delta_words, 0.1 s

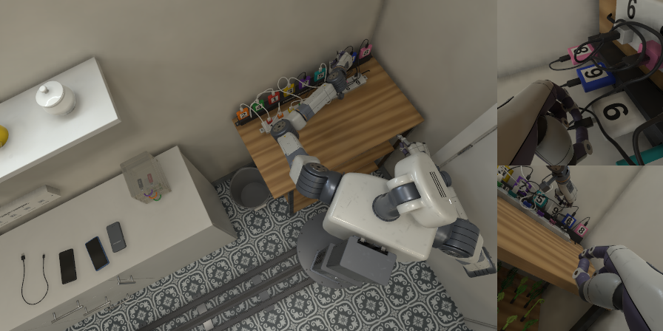R 515 1403 524, -18 82 55, -23 -57 79, 0, tips 33 78 94, 28 110 122, 6 40 64, -10 37 59, -22 37 54. L 244 1314 963, -38 47 80, -90 1 -44, 2, tips 18 -34 106, 19 -58 108, 7 -44 65, -10 -43 57, -21 -41 52. Base. Camera 2256, -13 94 32, 99 13 0

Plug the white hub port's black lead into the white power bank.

R right 0t500500500i500500500m500499500r500500500l500500500 L right 0 close 2t500496499i501504498m500500500r500500499l500499499 B500500500
